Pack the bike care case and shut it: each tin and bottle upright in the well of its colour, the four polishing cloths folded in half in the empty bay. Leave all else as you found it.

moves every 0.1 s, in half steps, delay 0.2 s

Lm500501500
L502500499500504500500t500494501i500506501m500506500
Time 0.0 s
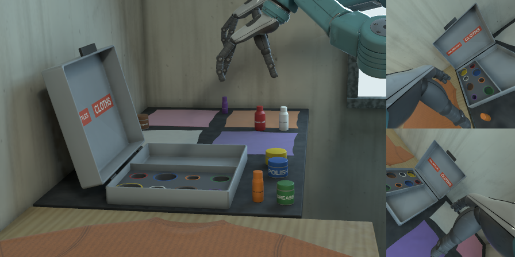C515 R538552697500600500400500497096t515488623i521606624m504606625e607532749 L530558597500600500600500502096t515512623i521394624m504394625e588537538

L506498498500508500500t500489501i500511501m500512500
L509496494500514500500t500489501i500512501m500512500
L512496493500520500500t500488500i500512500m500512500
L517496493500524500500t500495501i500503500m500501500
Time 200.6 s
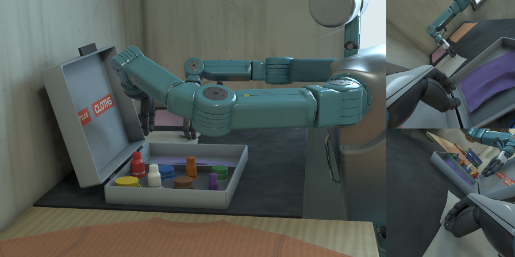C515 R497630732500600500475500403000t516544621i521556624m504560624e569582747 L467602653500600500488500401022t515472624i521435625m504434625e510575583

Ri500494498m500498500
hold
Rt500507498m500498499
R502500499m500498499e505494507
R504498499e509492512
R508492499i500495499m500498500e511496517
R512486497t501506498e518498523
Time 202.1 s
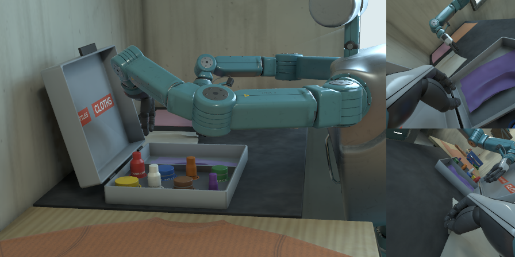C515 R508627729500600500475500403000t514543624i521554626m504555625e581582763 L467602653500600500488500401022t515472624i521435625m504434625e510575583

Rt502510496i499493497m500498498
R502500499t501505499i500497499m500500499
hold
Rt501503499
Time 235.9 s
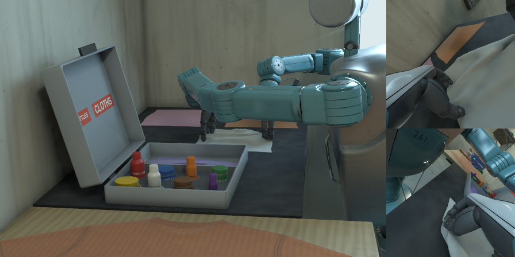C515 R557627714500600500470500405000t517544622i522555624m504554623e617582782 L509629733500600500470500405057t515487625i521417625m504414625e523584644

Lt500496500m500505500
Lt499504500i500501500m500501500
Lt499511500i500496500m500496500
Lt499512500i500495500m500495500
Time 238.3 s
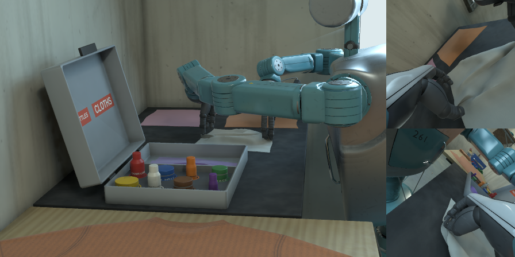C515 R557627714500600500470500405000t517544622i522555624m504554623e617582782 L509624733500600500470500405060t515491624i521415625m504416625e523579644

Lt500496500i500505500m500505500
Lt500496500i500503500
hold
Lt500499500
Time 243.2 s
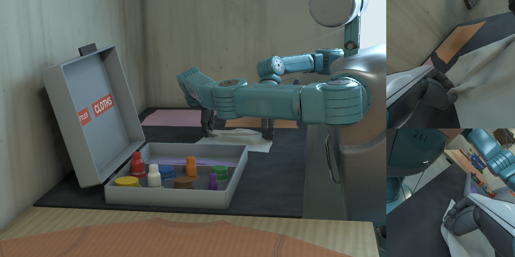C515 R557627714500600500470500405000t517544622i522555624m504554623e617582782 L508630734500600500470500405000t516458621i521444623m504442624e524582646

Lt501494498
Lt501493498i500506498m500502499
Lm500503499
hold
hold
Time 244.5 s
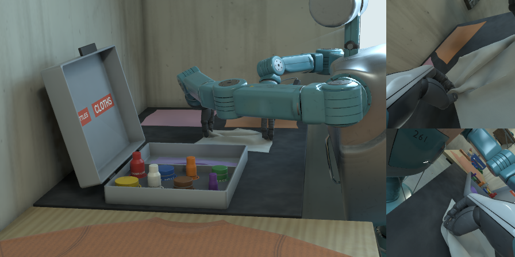C515 R557627714500600500470500405000t517544622i522555624m504554623e617582782 L508629734500600500470500405000t516458622i521444624m504444624e524582646

hold
hold
Lt501491497i500508497m500503499
hold
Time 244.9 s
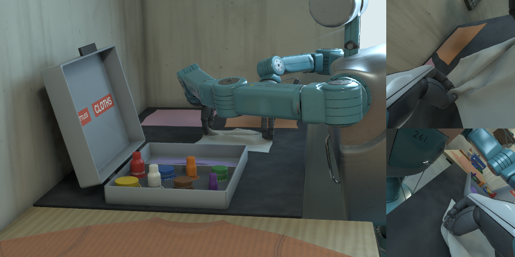C515 R557627714500600500470500405000t517544622i522555624m504554623e617582782 L508627734500600500470500405000t516458622i521444625m504444624e524581645

R500498500 L500498500
R500492500 L500492500
R500482500 L500482500
R500474500 L500474500499498498500
R500468500 L500466500
R500458500 L502458499498498501500
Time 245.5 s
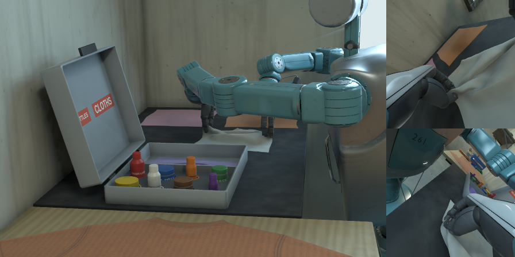C515 R557624714500600500470500405000t517544622i522555624m504554623e617580782 L508624734500600500470500404000t516458622i521444625m504444624e524580646

R500450500 L502450499500496500500
R500442500e498472501 L502442499500496500500
R497436499e495468498 L499436498500496500500e503458501
R492434497e487468494 L496434495500496500500e503450497
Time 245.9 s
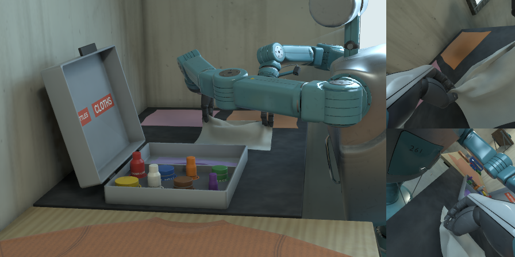C515 R557613714500600500470500405000t517544622i522555624m504554623e616576782 L509613734500600500473500404000t516458622i521444625m504444624e524574646

R486436491 L488436487500494500500e501454491
R477446479 L477444475500494500500
R470458473 L469456465500494500500
R464470469 L461470455499494498500
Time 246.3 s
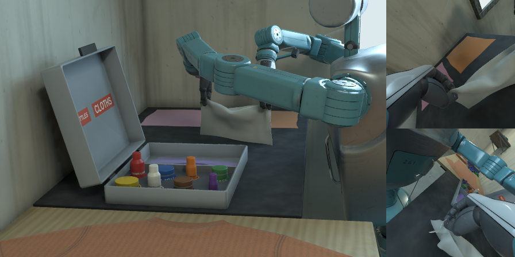C515 R554600712500600500470500405000t517544622i522555624m504554623e611569780 L506600731500600500476500403000t516458622i521444625m504444624e524565644

R461480466 L455482453499496498500
R459488463 L454488450500496500500
R459490463499502503500 L454490450500496500500
R457490463 L454490450500496500500
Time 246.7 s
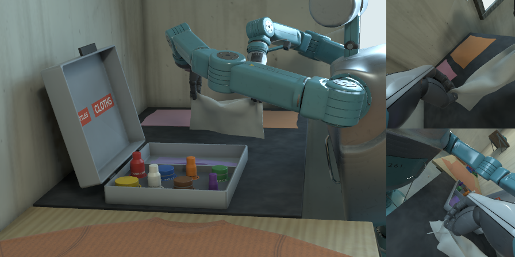C515 R546595705501600500470500405000t517544622i522555624m504554623e600566775 L497595721501600500480500402000t516458622i521444625m504444624e519563636

R457492463 L455492451500496500500
R459492463500500500500e457484468 L455494451498496501500
R461492466 L457492452498496501500
R465492471 L461490457500496500500
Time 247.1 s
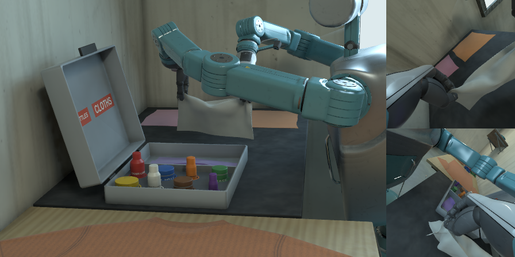C515 R537593697500600500469500405000t517544622i522555624m504554623e590564769 L487593710500600499483499401000t516458622i521444625m504444624e515563629

R470494473 L466494464500496500500
R476496477 L473496470
R480496482 L478496477500498500500
R484496487 L484496483500498500500
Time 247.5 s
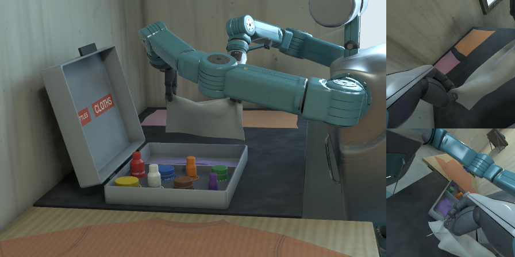C515 R530592691500600500469500405000t517544622i522555624m504554623e584562763 L480592702500600499485500401000t516458622i521444625m504444624e514563624

R490498491 L488498487
R496498495
hold
hold
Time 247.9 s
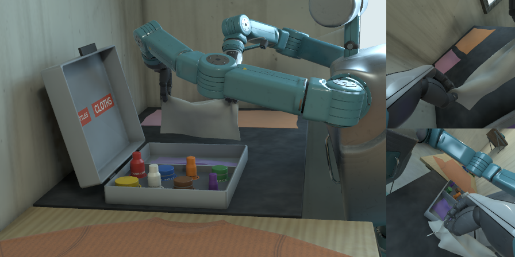C515 R528591689500600500469500405000t517544622i522555624m504554623e581562761 L477591699501600500486500401000t516458622i521444625m504444624e513563623

R500500500
hold
hold
hold
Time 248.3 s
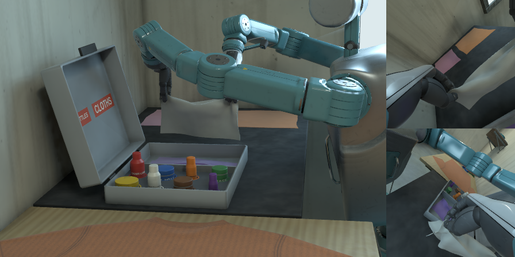C515 R528591689500600500469500405000t517544622i522555624m504554623e581562761 L477591699500600499486500401000t516458622i521444625m504444624e513563623

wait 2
R499500498 L499498498
R497496493 L497496493
R495494483 L495492483
R494490474 L493490473
R491486467 L493488466e493492466
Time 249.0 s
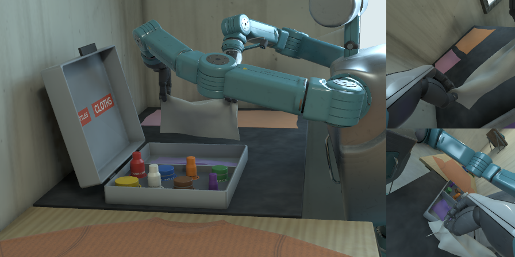C515 R527591687500600500469500405000t517544622i522555624m504554623e580561759 L477590698500600499486500401000t516458622i521444625m504444624e513563622

R488486460e479480470 L491486461e495490461
R488486453e477480464 L490486452
R489488451e476484462 L488488449
R488492449e476490462 L488490449
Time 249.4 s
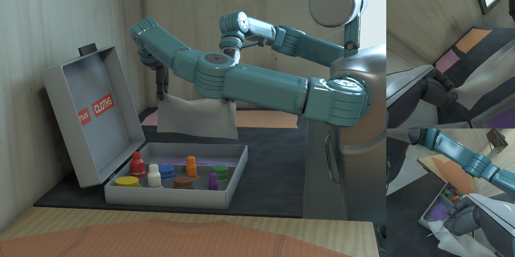C515 R525587678500600500469500405000t517544622i522555624m504554623e576558753 L475588689500600500486500401000t516458622i521444625m504444624e511561614

R488496449e478488461 L488494449
R490498448 L490498448
R490500448 L490500448
R490500448 L490500448
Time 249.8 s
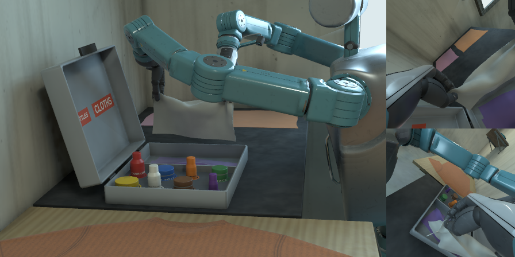C515 R523586667500600500469500405000t517544622i522555624m504554623e571556745 L473586678500600500486500401000t516458622i521444625m504444624e510562604

R488500449 L488500449
R488500449 L488500449
R490500448e487488456 L490500448
R489500446e490482452 L489502446
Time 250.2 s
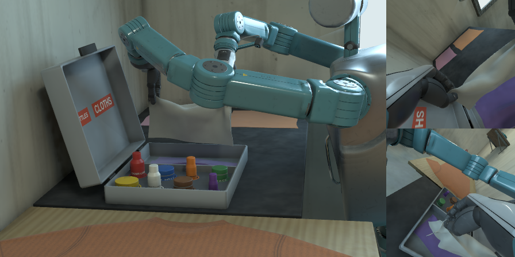C515 R520586656500600500469500405000t517544622i522555624m504554623e567555735 L470586667500600500486500401000t516458622i521444625m504444624e510563596

R489498446e493476451 L490500448
R488500449e495476450 L488500449
R489500451e494478448 L488500449
R490500448e494490448 L490500448
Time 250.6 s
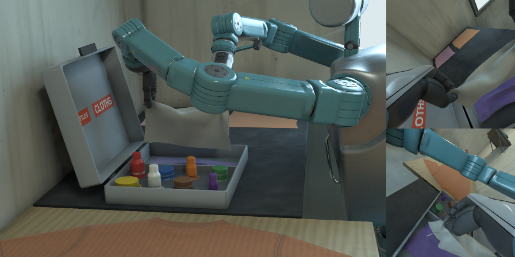C515 R518586645500600500469500405000t517544622i522555624m504554623e565550725 L468586655500600500486500401000t516458622i521444625m504444624e510564588

R490502448e492500447 L490502448
R489506451e493504449 L489506451
R491520462e495508465 L491520462
R495534476 L495534476
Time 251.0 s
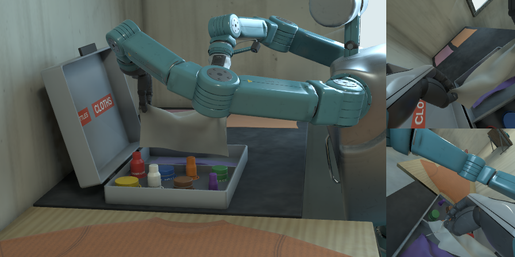C515 R516587634500600500469500405000t517544622i522555624m504554623e564549713 L466587644500600500486500401000t516458622i521444625m504444624e511565582

R499544498 L499544498
R504546516 L502546516
R507546527 L507546527
R506542532 L506542532
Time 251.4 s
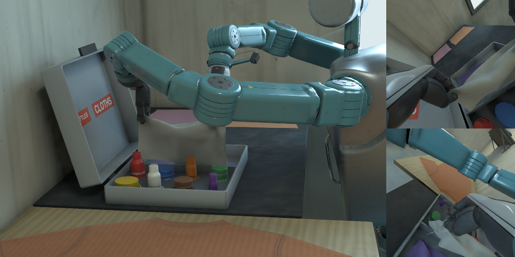C515 R516595632500600500469500405000t517544622i522555624m504554623e563553713 L466595643500600500486500401000t516458622i521444625m504444624e511570579

R506536532 L506538530e501510502
R506532530500498500500 L507532529
R505526524 L505524524
R505520517 L504520520
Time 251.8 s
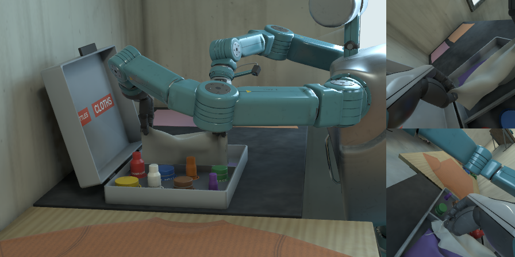C515 R517604639500600500470500405000t517544622i522555624m504554623e563557722 L467604649500600499486499401000t516458622i521444625m504444624e511572580

R503510512 L502512510503498501500
R501504504
L499500498500500500500
hold
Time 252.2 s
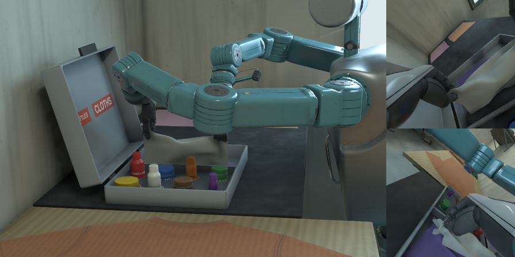C515 R518606641500600500470500405000t517544622i522555624m504554623e563558724 L467606652500600500487500401000t516458622i521444625m504444624e511574580

hold
L500498500
R500494500 L500494500
R499484503 L501486502
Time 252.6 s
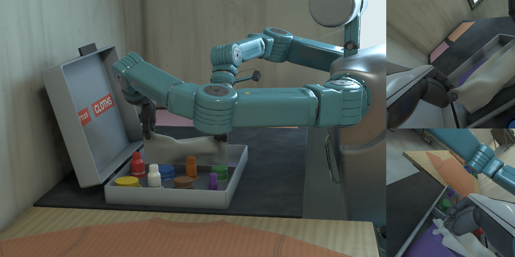C515 R518606641500600500470500405000t517544622i522555624m504554623e563558724 L467606652500600500487500401000t516458622i521444625m504444624e511574581

R500474504 L502474506
R500464506 L500464506
R501456508 L501456508
R501452508501502497500 L502450510
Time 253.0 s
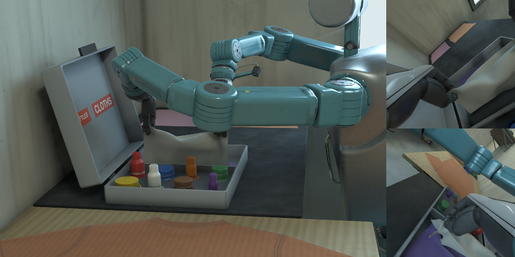C515 R518601642500600500470500405000t517544622i522555624m504554623e563556725 L468601653500600500487500401000t516458622i521444625m504444624e510572582

R503448512 L503448512
R504452520 L506452519
R506458530 L506460530
R510474541e515484533 L508472542
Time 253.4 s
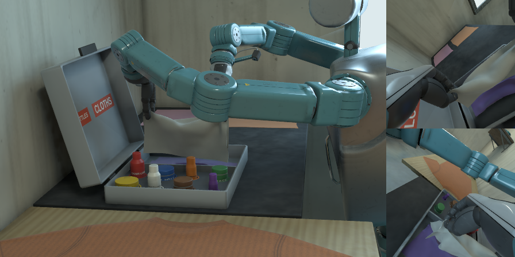C515 R518591645501600500469500405000t517544622i522555624m504554623e565552725 L468591655500600500487500401000t516458622i521444625m504444624e510567587

R511486549 L511486549
R511494554 L513494553
R511498554 L511498554
R511500554 L511500554501500502500e501490534
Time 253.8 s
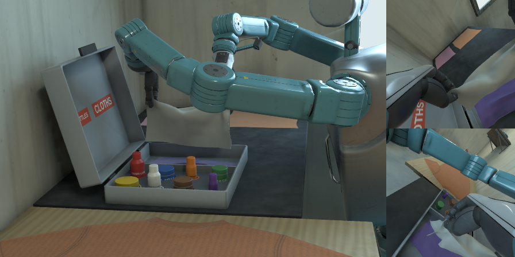C515 R520587655500600500469500405000t517544622i522555624m504554623e568550734 L470587665500600500487500401000t516458622i521444625m504444624e510564595

R513500553 L511500554
R513500553 L511500554
R511500554e523504542 L511500554
R511500554e527498541 L511502554
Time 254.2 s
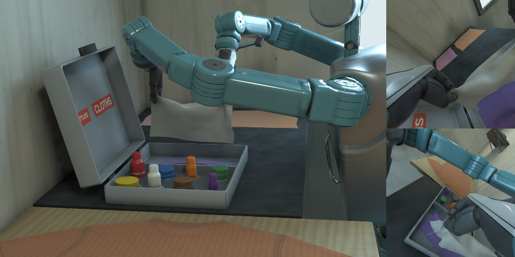C515 R523587667500600500469500405000t517544622i522555624m504554623e572552744 L473587677500600500487500401000t516458622i521444625m504444624e510562603

R513500553 L513500553
R513500553 L513498553
R511502554 L511500554
R511506554 L511506554
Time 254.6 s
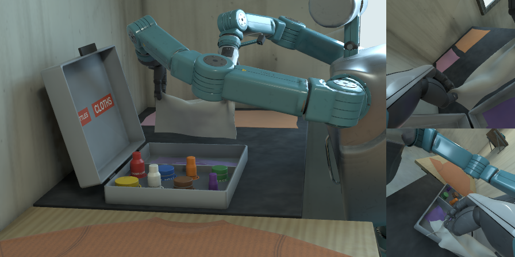C515 R525587678500600500469500405000t517544622i522555624m504554623e578553753 L475587689500600500487500401000t516458622i521444625m504444624e511561613

R510512546 L510514546
R506528526 L506530526
R499542503 L501542502
R494544479e491512495 L494546479e485520463
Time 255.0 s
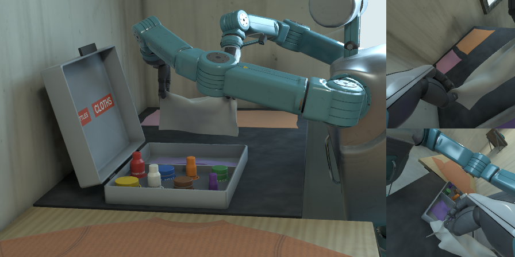C515 R527590688500600500469500405000t517544622i522555624m504554623e582557759 L477590698500600500487500401000t516458622i521444625m504444624e513562622

R492540464 L490538465
R493532455 L491532456
R490528454 L490528452
R490526452 L490526452
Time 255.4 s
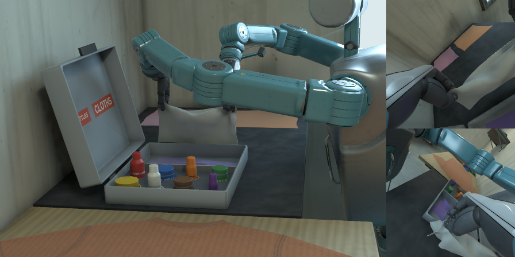C515 R526598681501600500469501405000t517544622i522555624m504554623e578559756 L476598692499600500487500401000t516458622i521444625m504444624e510567612

R489524451 L491524452
R490524452e476502467 L491524452
R490524452e478500468 L489524451499500498500
R491526452e478504468 L490524452
